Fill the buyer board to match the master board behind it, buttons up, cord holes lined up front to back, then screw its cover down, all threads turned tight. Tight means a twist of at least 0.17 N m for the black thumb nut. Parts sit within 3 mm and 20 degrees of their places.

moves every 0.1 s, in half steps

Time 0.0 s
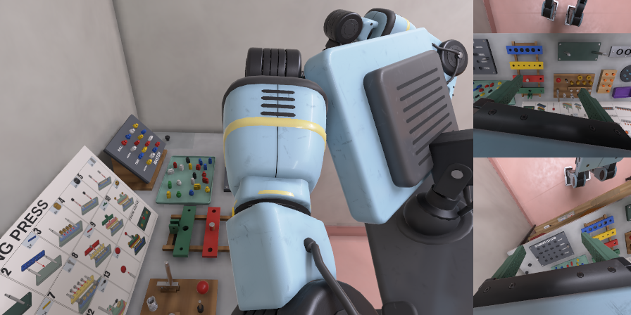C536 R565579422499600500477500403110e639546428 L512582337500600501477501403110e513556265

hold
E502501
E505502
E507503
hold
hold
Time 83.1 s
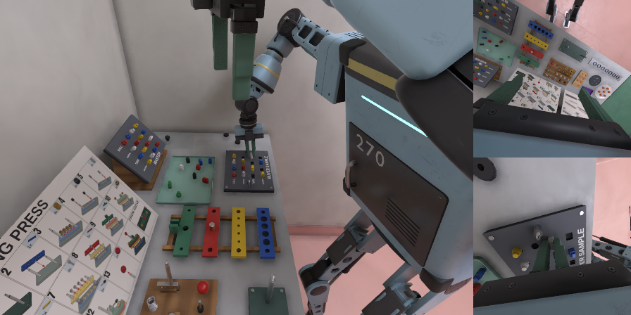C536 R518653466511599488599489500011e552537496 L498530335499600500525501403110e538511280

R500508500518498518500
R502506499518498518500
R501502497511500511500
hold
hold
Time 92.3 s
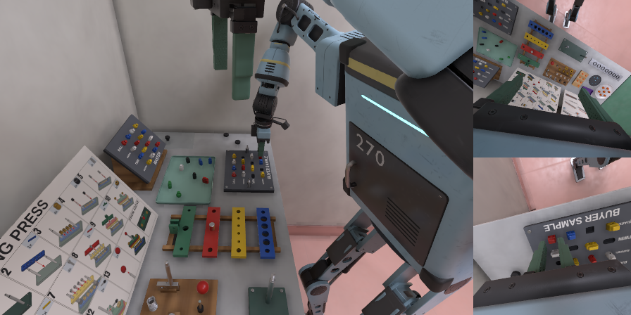C536 R526648465498600500499500400023e549524492 L498530335499600500525501403110e538510280

R437496457500514500500
R421506448499518498500
R417504445499518498500
R428502451500514500500
R439500460501512502500
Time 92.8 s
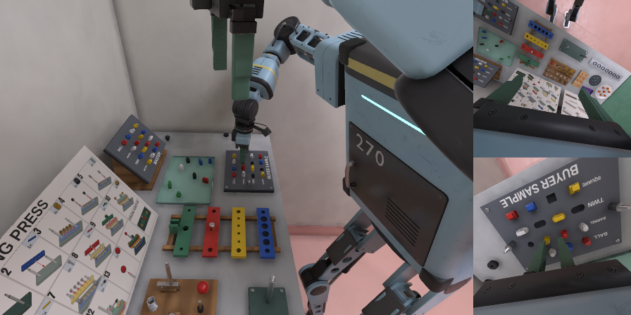C536 R507648451499600500484500401023e550547497 L498530335499600500525501403110e538511280

R441500461501512502500e529660497
R433500458500514500500e506660472
R423500449500514500500e476640451
R419502444500516500500
R416502441500518500500
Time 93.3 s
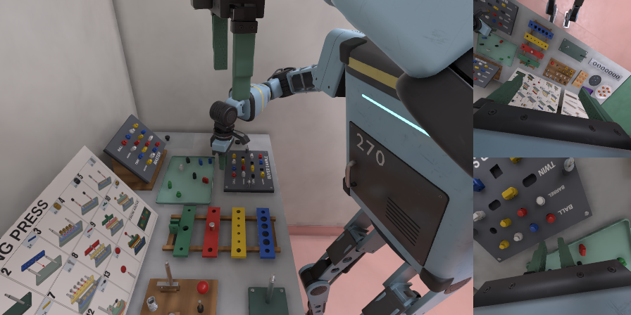C536 R488648439499600499470499405023e548586488 L498530335499600500525500403110e538510280

R420504446503518501500
R432508454503518501500
R461506473500512500500
R485502491
hold
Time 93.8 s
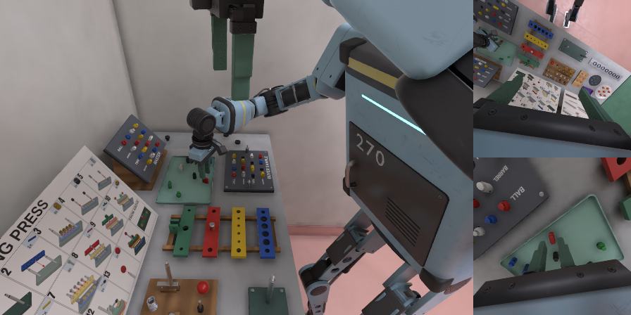C536 R474649429500600500458500409023e537597474 L498530335499600500525501403110e538510280

hold
hold
hold
R500518500500502500500
R500534500
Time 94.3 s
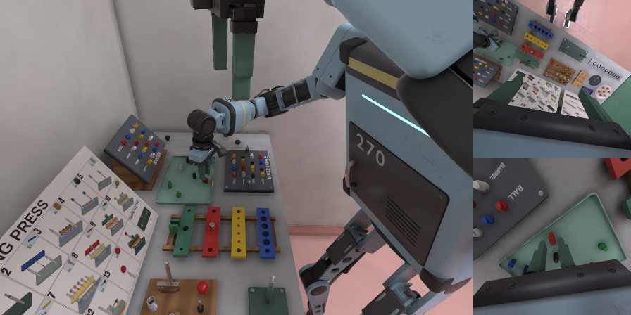C536 R474651429500600500458500409023e537597474 L498530335499600500525501403110e538510280

R502530499
R500516500
R500508500
hold
R500500500
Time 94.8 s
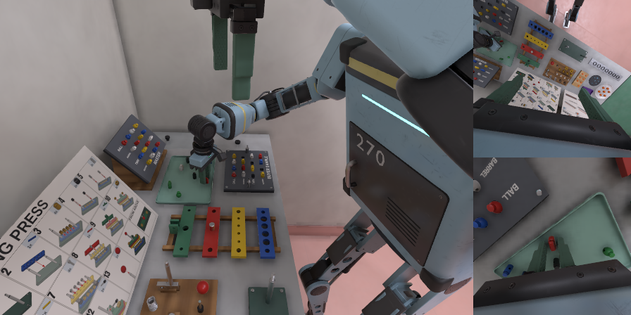C536 R474655429500600500458500409023e538599473 L498530335499600500525501403110e538510280

R500498500500502500477
hold
R500500500
hold
R500494500
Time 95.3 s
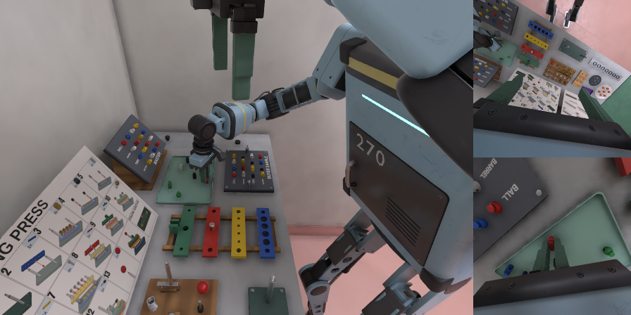C536 R474655429500600500457500410011e538599473 L498530335499600500525501403110e538510280

R500464500500506500500
R503436503497516499500
R522450513497526497500
R542480524496534495500
R556496531495536493500
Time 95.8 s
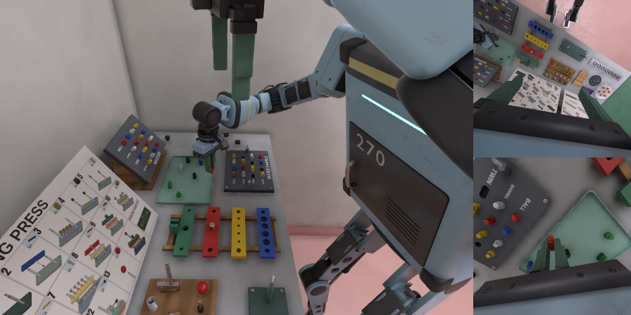C536 R480645432502600497438499421011e541595478 L498530335499600500525501403110e538510280

R560498536497536493500
R563500537497538493500
R563500537497538493500
R563500537497536493500
R562500535497536493500
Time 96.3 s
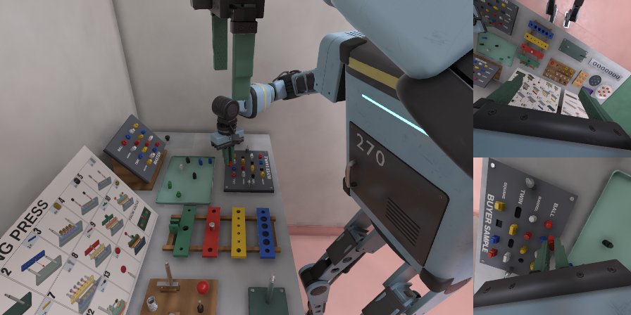C536 R497644443506600493415501448011e555586490 L498530335499600500525501403110e538510280

R559500534499536492500e555464529
R559500534499534492500e561484518
R562502535499534492500e571500510
R562502535499536492500
R555502534501536491500
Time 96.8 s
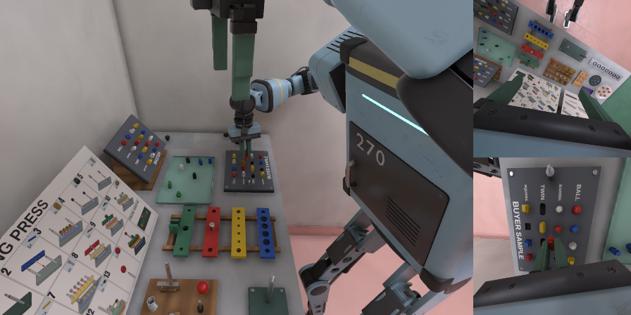C536 R512644452509599489403506476011e574583495 L498530335499600500525501403110e538510280

R546504529502536488500
R526520515501528491500
R509536505500520496500
R500528500501512497500
R500510500
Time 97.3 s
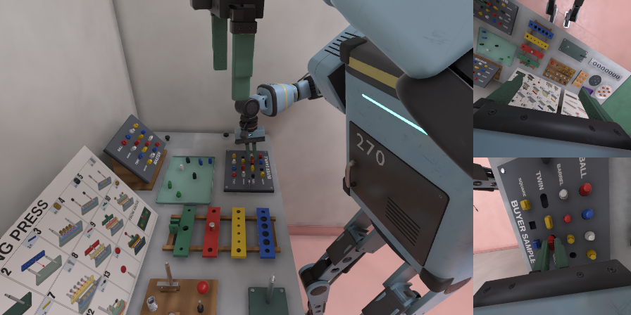C536 R518650456513598487401513500011e582587493 L498530335499600500525501403110e538510280

hold
hold
R500508500
R502516504
R498514505
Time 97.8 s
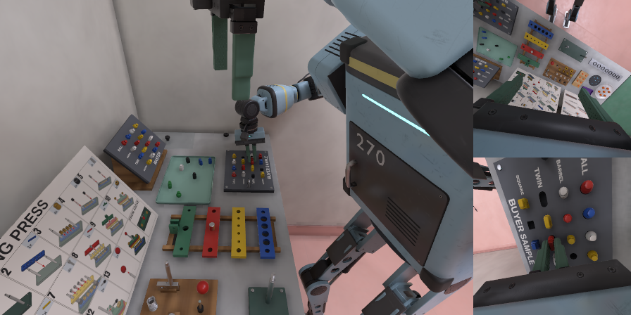C536 R519652456513598487401513500011e582587493 L498530335499600500525501403110e538510280

R496508506
R497506503507500506500
R499506503514500514500
R501508502518500518500
R502508499521502520500
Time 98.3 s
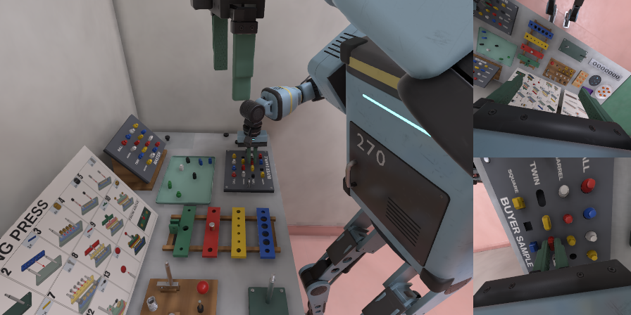C536 R519654456503600497400503501011e585588493 L498530335499600500525501403110e538510280

R500504500513500512500
hold
hold
R500502500500500500510
R500502500500500500508
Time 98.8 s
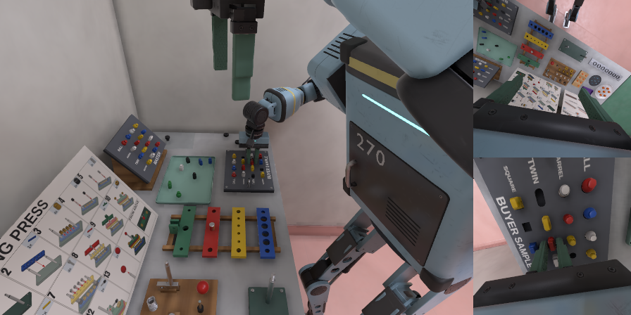C536 R519654456500600500400500500021e586588492 L498530335499600500525501403110e538510280

hold
hold
R500496500
R500472500
R496452500500500500503
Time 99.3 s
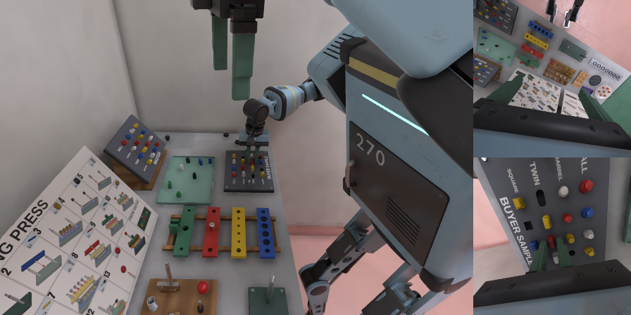C536 R518650456500600500400500500019e586587493 L498530335499600500525501403110e538510280

R466466501500490500500e460480514
R432492502500480500500
R409504505500476500500
R402502503500476500500e395462506
R411500504500480500500e409470498
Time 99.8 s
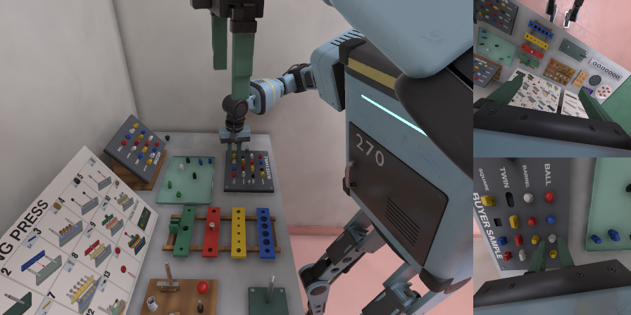C536 R498648456500600500402500482022e566580495 L498530335499600500525500403110e538510280

R418498505501482502500e437512483
R422500504501482502500e453558463
R410500502500480500500e444568452
R403502501500478500500e430548449
R409506500500476500500e431522457
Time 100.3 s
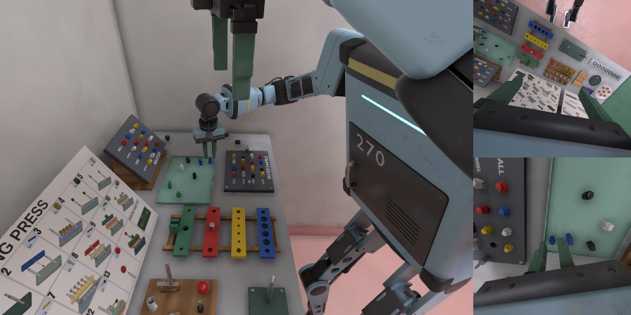C536 R474648457500600500407500464022e548591485 L498530335499600500525500403110e538511280

R427506502501478502500
R461506501501486502500
R489502500
hold
hold
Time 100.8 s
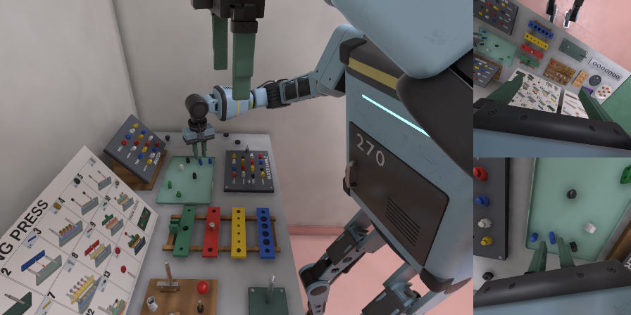C536 R467649457500600500410500456022e540592480 L498530335499600500525501403110e538510280

R500518500500502500500
R500534500500504500500
R500532500
R500518500
hold
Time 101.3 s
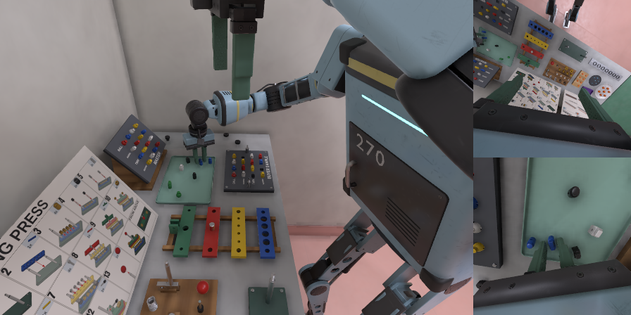C536 R467655457500600500410500457022e541594478 L498530335499600500525501403110e538510280

R500502500
R500500500500500500478
R500500500
hold
hold
R500494500
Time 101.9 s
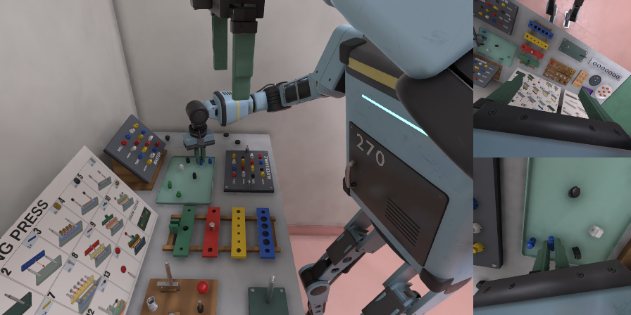C536 R467655457500600500410500457011e541595478 L498530335499600500525501403110e538510280

R500464500
R506436498500502500500
R535448486497510497500
R570480471493518492500
R593496462493522492500
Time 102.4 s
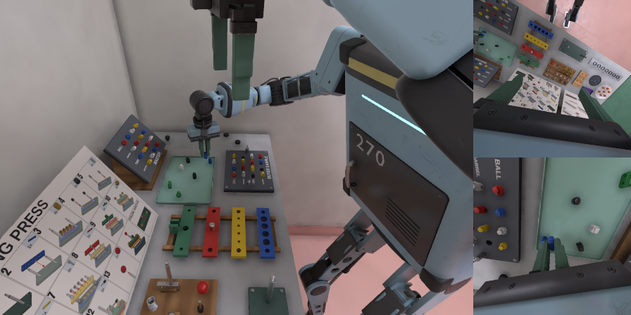C536 R474645454502600498407501464011e545590484 L498530335499600500525501403110e538511280

R602498459493524492500
R607500454494524490500
R605500455493524488500
R605502455494524490500
R605502455494524490500
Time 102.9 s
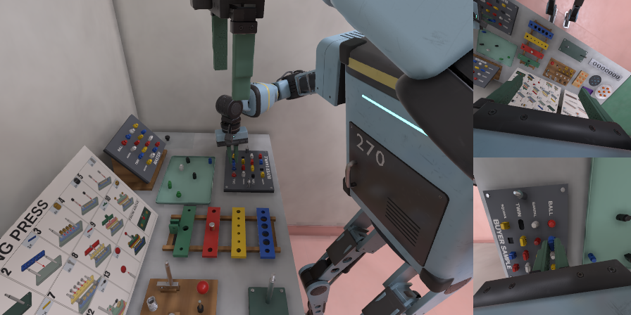C536 R503644442508599491401507486011e561586492 L498530335499600500525501403110e538511280

R593502462494522490500
R574506470494520490500
R543522483497514493500
R513536495
R500526500
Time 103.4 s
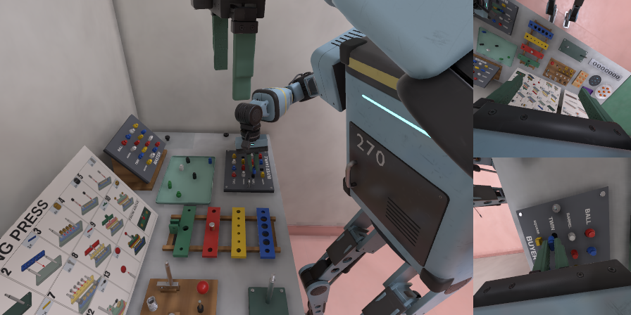C536 R519649436513598486401514500011e571588492 L498530335499600500525501403110e538510280

hold
R500502500
hold
hold
R499508498
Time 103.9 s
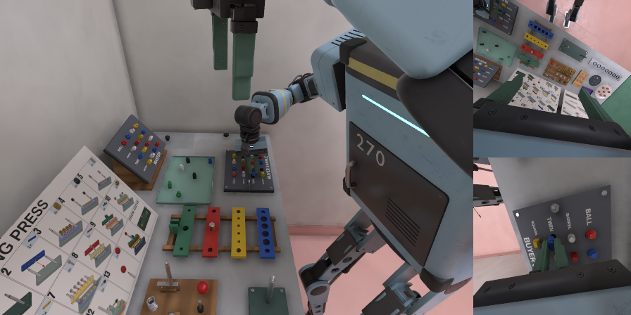C536 R519650436513598486401513500011e571589492 L498530335499600500525501403110e538510280

R499516498
R497512503
R494506507501500502500
R495508504507500508500
R498508501514500514500
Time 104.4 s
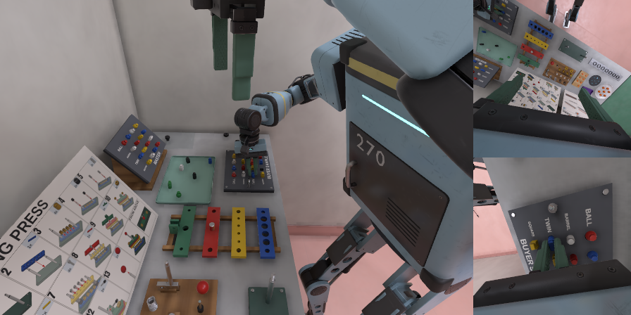C536 R518653436511599488401511500011e571590491 L498530335499600500525501403110e538510280

R500508500518500518500
R502506499518500518500
R502502499513500512500
hold
hold
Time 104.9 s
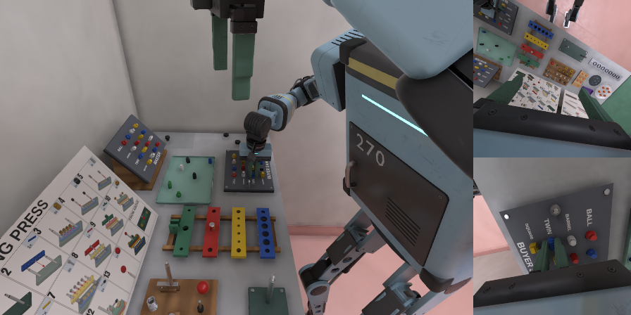C536 R518654436499600501400499501011e572591491 L498530335499600500525501403110e538510280

hold
R500502500500500500510
R500502500500500500508
hold
hold
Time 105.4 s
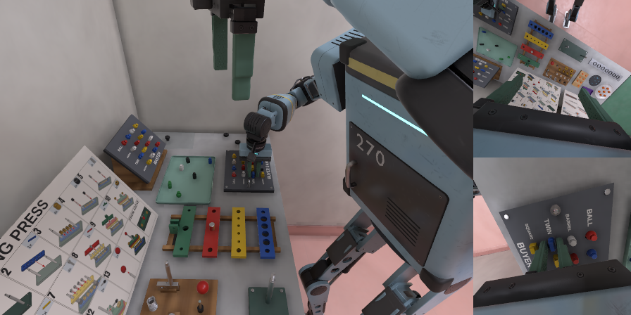C536 R518654436499600501400499501019e572591491 L498530335499600500525501403110e538510280

R500484500
R500458500e490476513
R484456509500500500505
R456480524
R433498536
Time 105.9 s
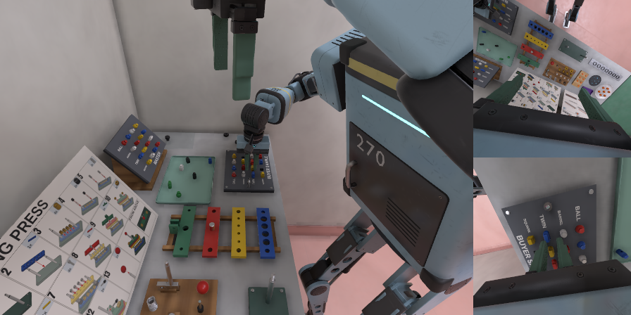C536 R514647438499600501400499501019e569587493 L498530335499600500525501403110e538511280

R420504543500502500500
R417502547
R417500547500502500500
R416500547
R415500545
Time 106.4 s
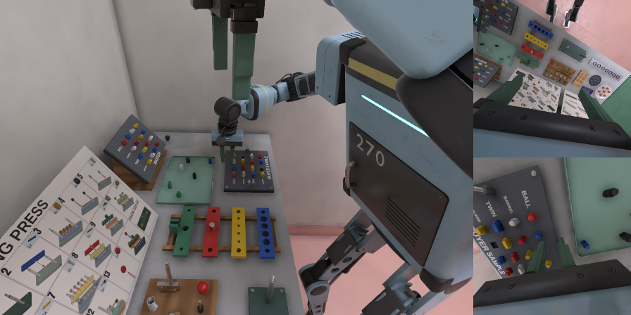C536 R491648451500600500400500502024e558588490 L498530335499600500525501403110e538511280

R422502542
R432506539501502502500
R452508526
R480504510
R496502502500500500500
